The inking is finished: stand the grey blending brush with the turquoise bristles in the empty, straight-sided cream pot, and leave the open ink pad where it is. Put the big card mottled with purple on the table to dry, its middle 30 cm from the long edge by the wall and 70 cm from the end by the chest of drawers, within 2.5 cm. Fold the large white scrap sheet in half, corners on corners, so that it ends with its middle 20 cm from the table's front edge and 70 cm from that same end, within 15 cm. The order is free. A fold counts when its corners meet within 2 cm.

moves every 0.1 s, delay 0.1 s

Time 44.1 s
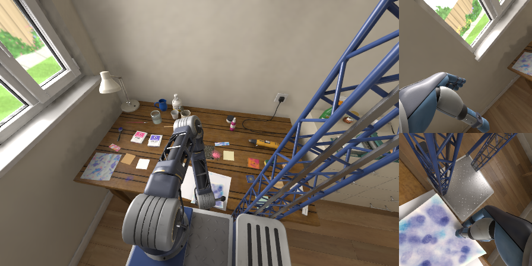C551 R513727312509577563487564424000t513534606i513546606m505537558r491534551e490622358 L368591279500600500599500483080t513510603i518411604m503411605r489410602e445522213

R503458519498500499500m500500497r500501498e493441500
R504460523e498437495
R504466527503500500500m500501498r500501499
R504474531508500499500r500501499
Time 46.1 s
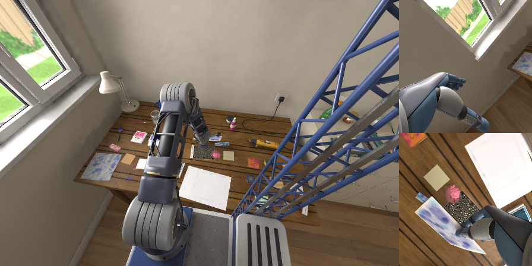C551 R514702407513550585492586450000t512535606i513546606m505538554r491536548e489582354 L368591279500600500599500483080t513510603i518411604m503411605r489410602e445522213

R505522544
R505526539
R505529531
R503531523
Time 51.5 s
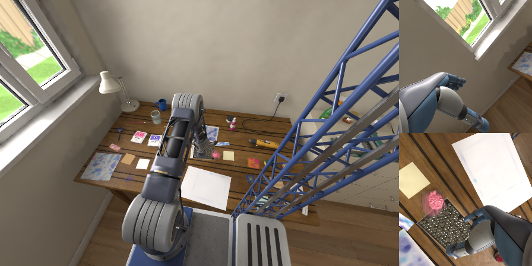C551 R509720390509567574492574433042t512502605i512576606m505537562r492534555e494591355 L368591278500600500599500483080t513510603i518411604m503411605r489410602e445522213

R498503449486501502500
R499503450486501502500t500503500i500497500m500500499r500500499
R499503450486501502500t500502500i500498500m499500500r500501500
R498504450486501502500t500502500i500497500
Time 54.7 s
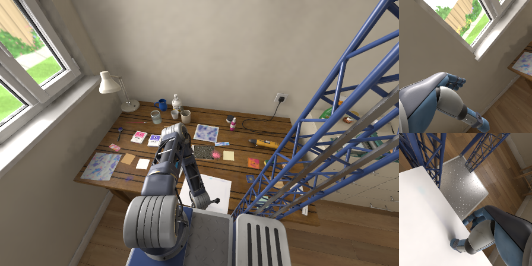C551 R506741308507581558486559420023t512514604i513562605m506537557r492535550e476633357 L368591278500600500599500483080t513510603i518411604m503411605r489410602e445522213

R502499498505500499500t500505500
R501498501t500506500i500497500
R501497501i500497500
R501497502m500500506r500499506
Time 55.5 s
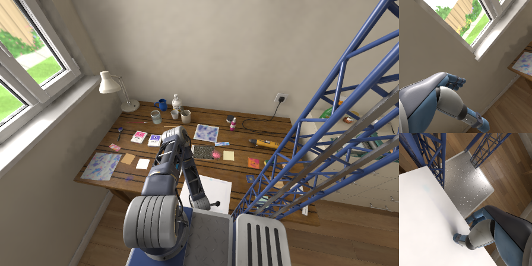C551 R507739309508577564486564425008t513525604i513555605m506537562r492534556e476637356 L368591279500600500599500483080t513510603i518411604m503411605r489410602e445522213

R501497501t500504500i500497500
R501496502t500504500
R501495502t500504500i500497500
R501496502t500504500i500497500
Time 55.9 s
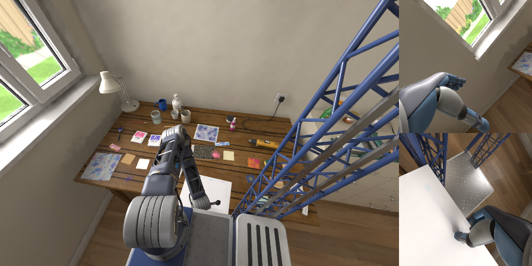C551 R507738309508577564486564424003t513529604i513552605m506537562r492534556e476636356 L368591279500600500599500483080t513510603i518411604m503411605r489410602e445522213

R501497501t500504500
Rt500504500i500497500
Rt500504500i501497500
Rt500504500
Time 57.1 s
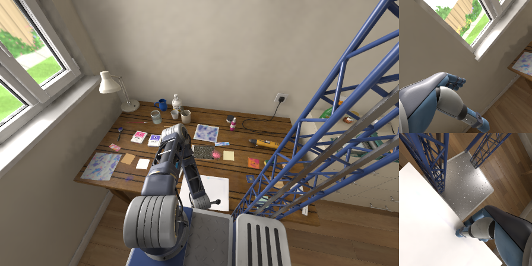C551 R507737310508577564486564424000t512535606i513546606m506537562r492534556e476634357 L368591279500600500599500483080t513510603i518411604m503411605r489410602e445522213

Rm500500497
hold
Ri501490497m500500497r500500498
Rr500500498
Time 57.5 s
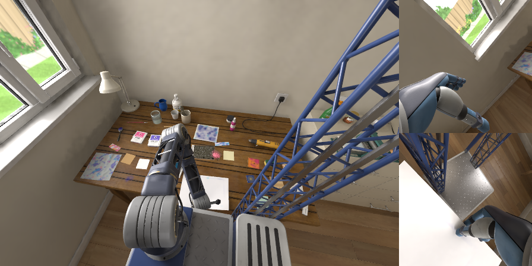C551 R507737310508577564486564424000t513536606i514547606m505537560r492534553e476634357 L368591279500600500599500483080t513510603i518411604m503411605r489410602e445522213

Rm500500497r500500498
Rr500501498
hold
R501497500500500501500m500499499
R503492499498500501500
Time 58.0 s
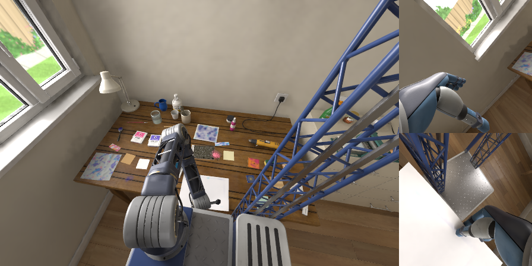C551 R507737310508577564486564424000t513536606i514546606m505538557r492535550e476634357 L368591279500600500599500483080t513510603i518411604m503411605r489410602e445522213

R505485499496500501500
R508475500493501502500
R510466503490501503500
R510459507488501503500
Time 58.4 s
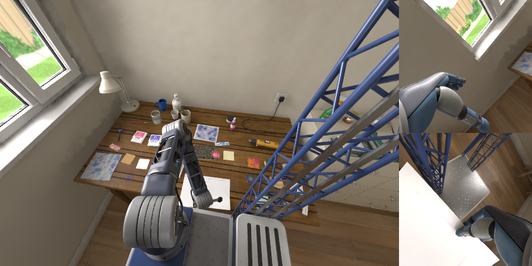C551 R509729310506582557484557420000t513536606i514546606m505537556r492535550e479620359 L368591279500600500599500483080t513510603i518411604m503411605r489410602e445522213

R509458512487501503500
R506460517487501503500
R504464521488501502500
R504471523489500501500e499449489
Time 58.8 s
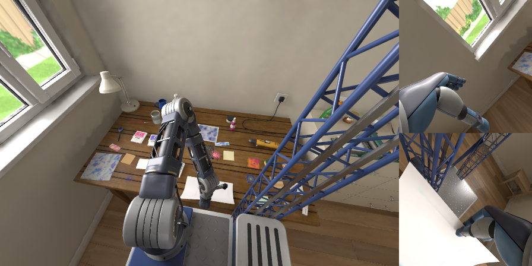C551 R512713314503590543481542411000t513536606i514545606m505537556r492535550e482597358 L368591278500600500599500483080t513510603i518411604m503411605r489410602e445522213

R504477523490499500500e473477496
R502479523489500501500e455496501
R502479527486500501500
R503479532483500501500
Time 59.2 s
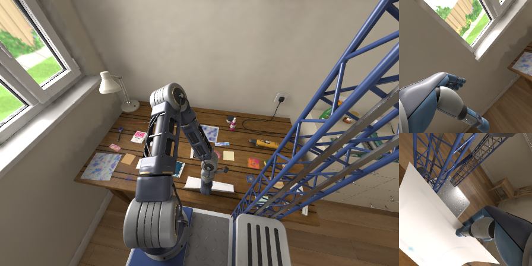C551 R513701326502597525481525405000t513536606i514545606m505537556r492535550e468584356 L368591279500600500599500483080t513510603i518411604m503411605r489410602e445522213

R503482535482500501500
R503486535482501501500
R503491535483501501500
R503494534484500501500
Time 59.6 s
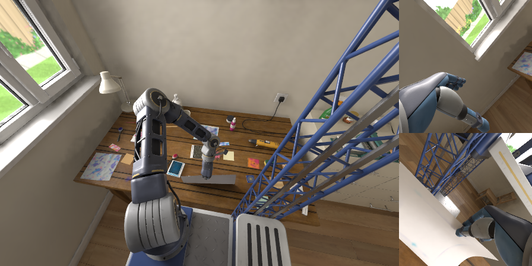C551 R514694341501600499480499402000t513536606i514545606m505537556r492535550e458594357 L368591278500600500599500483080t513510603i518411604m503411605r489410602e445522213

R503497529485500501500
R503498523488500501500
R502499516493500501500
R501500509496500501500
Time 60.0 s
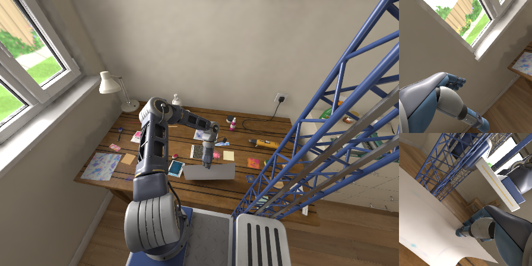C551 R515693351500598479481480404000t513536606i514545606m505537556r492535550e460602359 L368591278500600500599500483080t513510603i518411604m503411605r489410602e445522213

R501500503
hold
hold
hold
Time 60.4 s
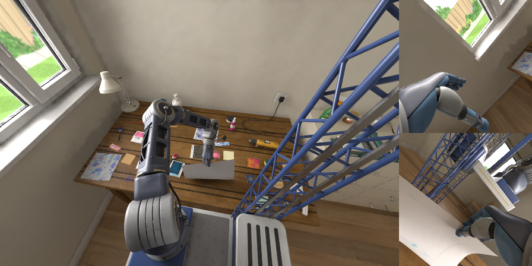C551 R515693354500597476481476405000t513536606i514545606m505537556r492535550e462605359 L368591279500600500599500483080t513510603i518411604m503411605r489410602e445522213

hold
hold
hold
R504502503498504501500
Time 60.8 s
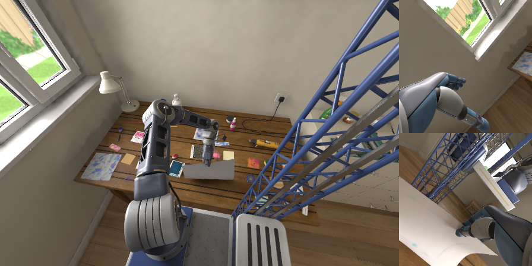C551 R515693354500597476481476405000t513536606i514545606m505537556r492535550e462604359 L368591279500600500599500483080t513510603i518411604m503411605r489410602e445522213

R508505506496507503500
R512509510495511504500
R514512513493513505500
R512516514493510504500
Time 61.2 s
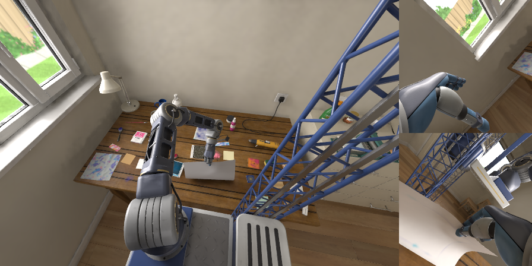C551 R517695357494596471472471409000t513536606i514545606m505537556r492535550e471610360 L368591278500600500599500483080t513510603i518411604m503411605r489410602e445522213

R508519514493506503500
R504521513495503502500
R503523511497501501500
R502524505
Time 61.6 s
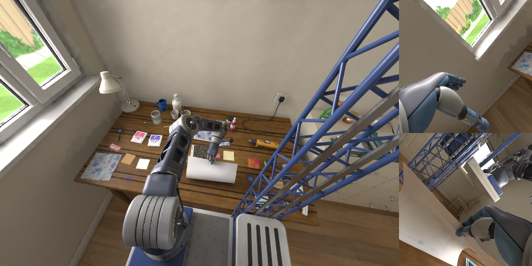C551 R521703363486592462464460416000t513536606i514545606m505537556r492535550e487625358 L368591278500600500599500483080t513510603i518411604m503411605r489410602e445522213

R501524499500500500500
R500519496
R500513495
R500506496
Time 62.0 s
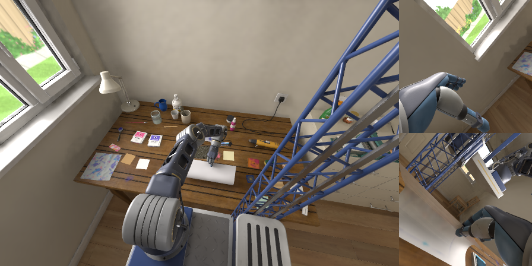C551 R521713364486591461464458416000t513536606i514545606m505537556r492535550e492635354 L368591279500600500599500483080t513510603i518411604m503411605r489410602e445522213

hold
hold
hold
hold
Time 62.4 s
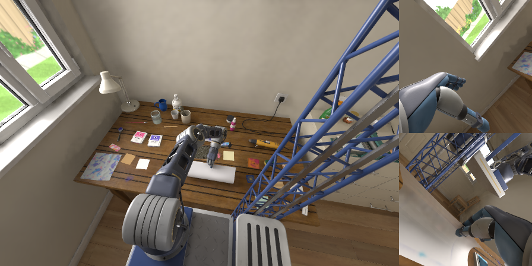C551 R521715363486591461464459416000t513536606i514545606m505537556r492535550e492636354 L368591278500600500599500483080t513510603i518411604m503411605r489410602e445522213

hold
hold
hold
hold
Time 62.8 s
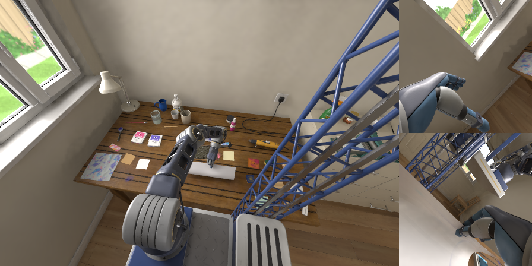C551 R521715363486591461464459416000t513536606i514545606m505537556r492535550e492636354 L368591278500600500599500483080t513510603i518411604m503411605r489410602e445522213

hold
hold
hold
hold
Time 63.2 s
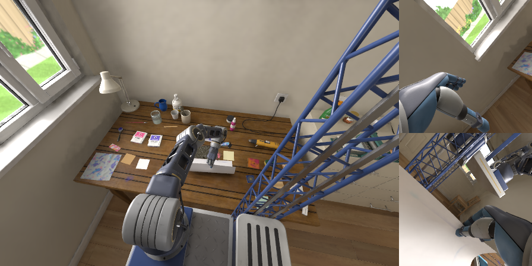C551 R521715363486591461464459416000t513536606i514545606m505537556r492535550e492636354 L368591278500600500599500483080t513510603i518411604m503411605r489410602e445522213

hold
R501501503502500500500
R501502507504499500500
R502502510506498500500
R502503514508498500500
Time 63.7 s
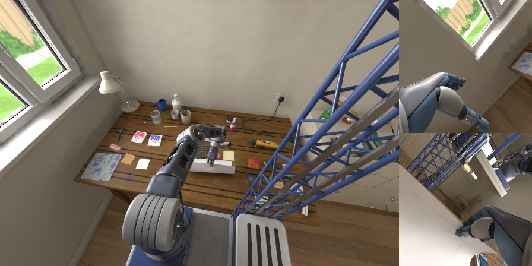C551 R521716365486593465465462414000t513536606i514545606m505537556r492535550e492636354 L368591278500600500599500483080t513510603i518411604m503411605r489410602e445522213

R502504515509498499500
R502504515509498499500
R502504516509498499500
R503505516510499499500
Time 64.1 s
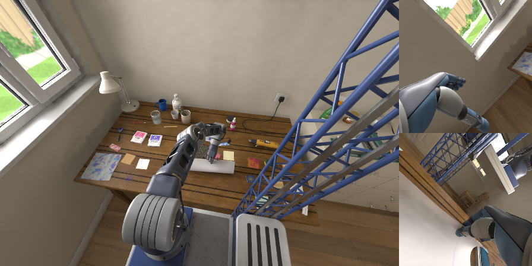C551 R522718373488597477468474409000t513536606i514545606m505537556r492535550e493635354 L368591278500600500599500483080t513510603i518411604m503411605r489410602e445522213

R502505515510500500500
R502505514509500500500
R502508511507500499500
R501512507506500499500
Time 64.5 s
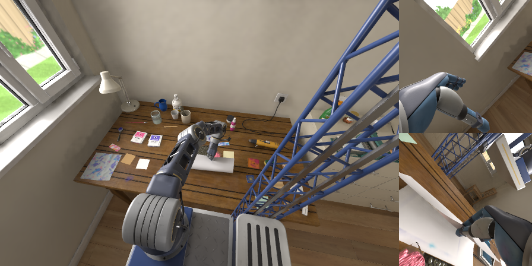C551 R522721380489599491468488406000t513536606i514545606m505537556r492535550e494635354 L368591278500600500599500483080t513510603i518411604m503411605r489410602e445522213

R501515504506500500500
R501516503506500500500
R501513502505500500500
R501508501503500500500
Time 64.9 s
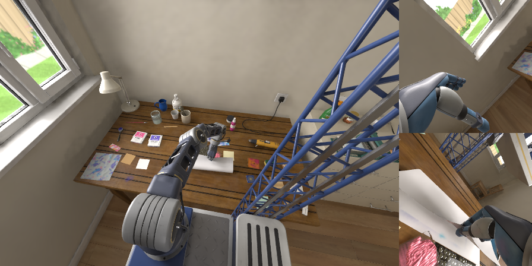C551 R522727382490599498468495405000t513536606i514545606m505537556r492535550e495637353 L368591278500600500599500483080t513510603i518411604m503411605r489410602e445522213

R501504500502500500500
hold
hold
hold
R499504499501500500500
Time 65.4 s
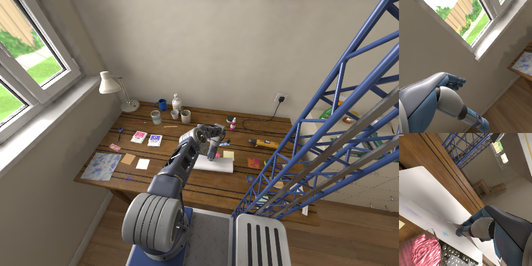C551 R522729383490599501468498405000t513536606i514545606m505537556r492535550e495638353 L368591278500600500599500483080t513510603i518411604m503411605r489410602e445522213

R498508499503500499500
R498511499505497498500t500507498i501494498m500500501r500499501
R498510499507493496500t500501499i500497499m500501503r500499504
R499508498507490494500t500494499i500504499m500501504r500499505
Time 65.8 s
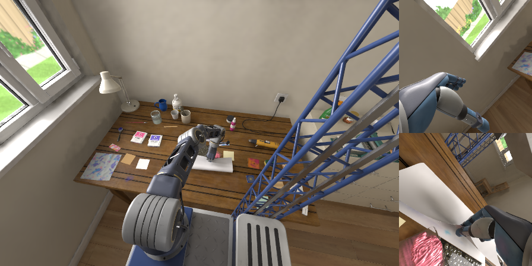C551 R522732383491599505470502405000t513536606i514545606m505537556r492535550e493638353 L368591278500600500599500483080t513510603i518411604m503411605r489410602e445522213

R499504499507488493500t500498499i500501500m500500505
R500503498506489493500t500491498i499508498r500500502
R500502499505491494500t500495499i499505499m500499502
R501502501503494496500t500491500i499508500
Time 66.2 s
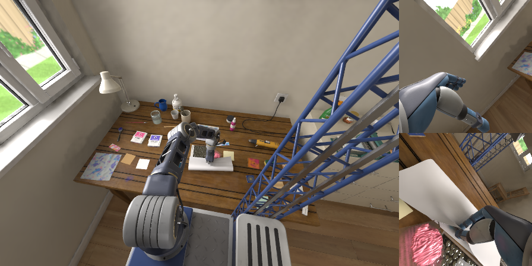C551 R521735382499599514486514402000t513531605i514547605m505537562r492534555e481632357 L368591279500600500599500483080t513510603i518411604m503411605r489410602e445522213

R501502502i500506501
R500501503t500493500i500507500
R500501503t500495500i500507500
R501501503t500494500i499510500
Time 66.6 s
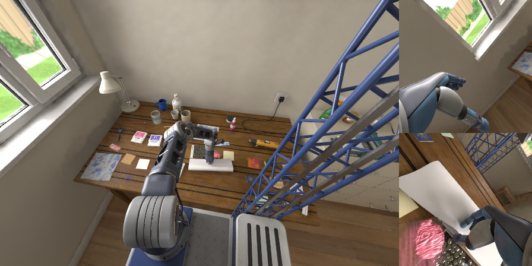C551 R521736384502599517492517402012t513522604i513556605m505537562r492534555e479632357 L368591278500600500599500483080t513510603i518411604m503411605r489410602e445522213

R501501503t500495500i499510501
R501501502t500494500i499512500
R500501502t500494500i500512500
R500501501i500512500
